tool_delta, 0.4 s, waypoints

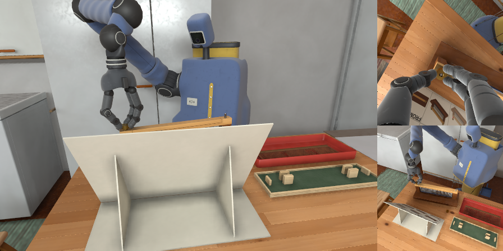R -223 243 733, 0 100 1, 75 0 66, 13, tips 0 -19 176, 15 16 177, -15 18 178. Base. Camera 1283, -1 33 94, 100 2 0

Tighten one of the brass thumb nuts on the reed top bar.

R500502501500500590487t500524489i500483493m500481492 B500500500
